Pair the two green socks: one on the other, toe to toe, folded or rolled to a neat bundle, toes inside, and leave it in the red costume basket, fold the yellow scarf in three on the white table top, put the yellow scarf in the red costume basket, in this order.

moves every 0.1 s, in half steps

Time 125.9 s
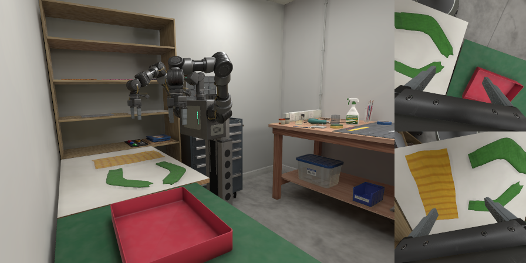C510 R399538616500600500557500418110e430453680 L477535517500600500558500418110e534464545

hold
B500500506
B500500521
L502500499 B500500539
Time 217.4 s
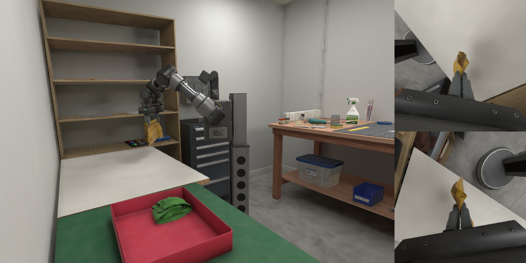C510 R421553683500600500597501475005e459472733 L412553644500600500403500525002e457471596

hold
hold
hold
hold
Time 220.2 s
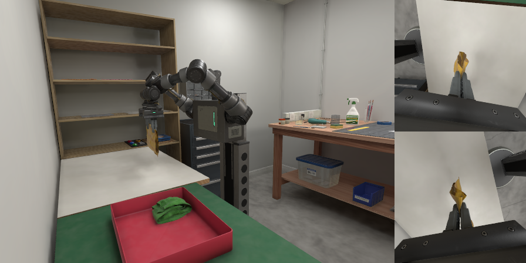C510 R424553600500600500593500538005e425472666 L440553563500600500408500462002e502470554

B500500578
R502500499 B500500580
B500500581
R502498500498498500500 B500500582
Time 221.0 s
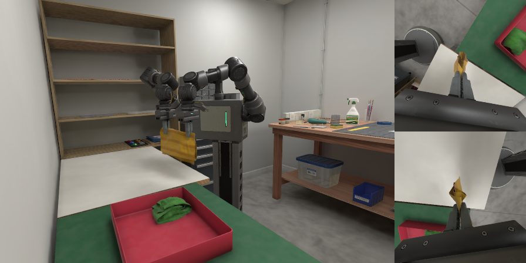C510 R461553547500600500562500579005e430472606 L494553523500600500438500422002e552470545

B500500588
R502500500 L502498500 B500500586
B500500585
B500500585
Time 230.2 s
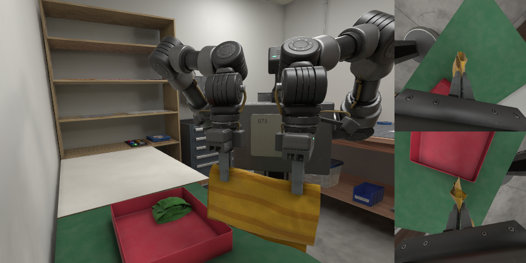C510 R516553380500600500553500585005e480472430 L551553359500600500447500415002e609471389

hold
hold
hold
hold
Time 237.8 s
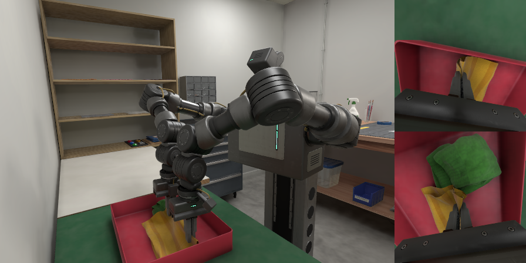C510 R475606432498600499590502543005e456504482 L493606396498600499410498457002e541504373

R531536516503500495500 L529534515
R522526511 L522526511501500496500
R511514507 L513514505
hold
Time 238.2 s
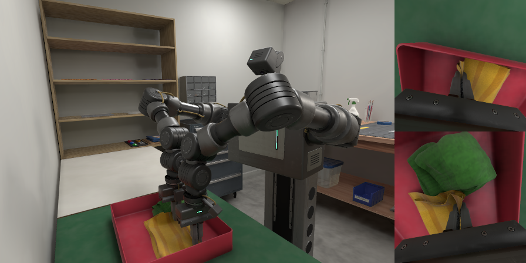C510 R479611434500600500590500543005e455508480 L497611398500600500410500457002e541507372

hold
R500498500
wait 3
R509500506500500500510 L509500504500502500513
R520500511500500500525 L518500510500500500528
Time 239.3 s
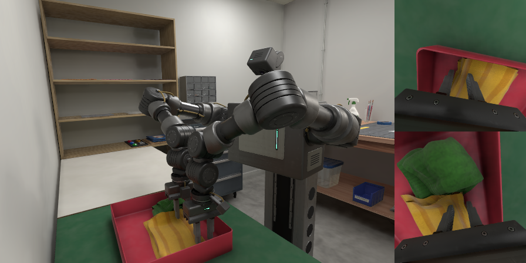C510 R484609437500600500590500543030e456507480 L502609401500600500410500457030e543506370

R515436506 L513434507
R511406505e516426526 L511406507e532428503
R513386507e521412534 L515388508e539416507
R523386514500500500536e524414537 L524386512500500500535e546418507
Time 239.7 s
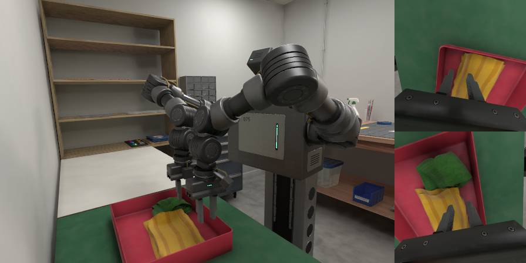C510 R487590439500600500590500543030e458494485 L505590403500600500410500457030e549493370

R551406526e526428529 L551406526e549430501
R577430539500500500540e531440517 L577430539500502498540e550440497
R590444546502500500540 L592444546500502498540e550448495
R588454545502500499540 L588452543500500500540e546454498
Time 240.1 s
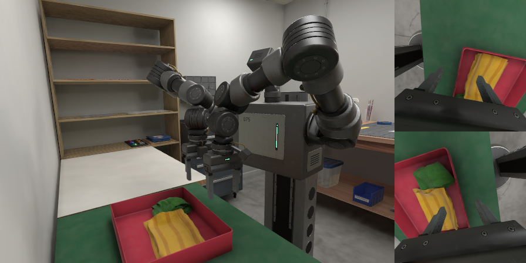C510 R502576446499600500590501543076e465481489 L521576410500600499409499458086e559480370

R570466535500500498540 L568466534500500500531e533466499
R544480523500500498527 L544480523e520480501
R520492511 L520492513e510492500
Le504498499
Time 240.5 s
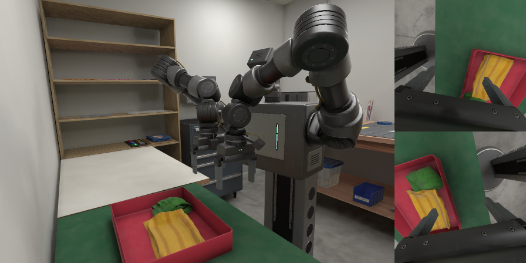C510 R510572451500600500590500543110e469475489 L529572414499600499409499458110e564475370

R502500499 L500500500
hold
hold
hold
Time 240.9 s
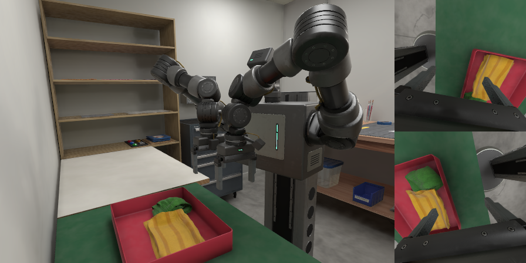C510 R511572450500600500590500543110e469475489 L529572414500600500409500458110e564475370

hold
hold
hold
hold
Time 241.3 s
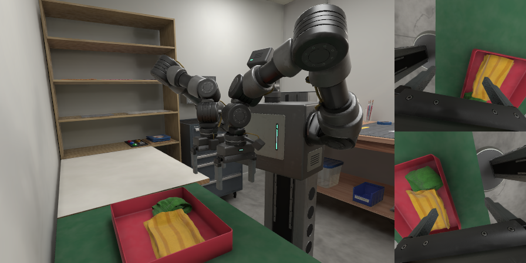C510 R510572450500600500590500543110e469475489 L529572414500600500409500458110e564475370

hold
hold
hold
hold
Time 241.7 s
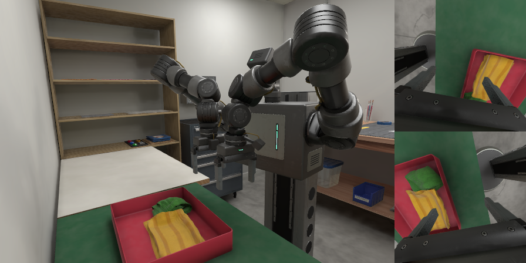C510 R511572450500600500590500543110e469475489 L529572414500600500409500458110e564475370

done
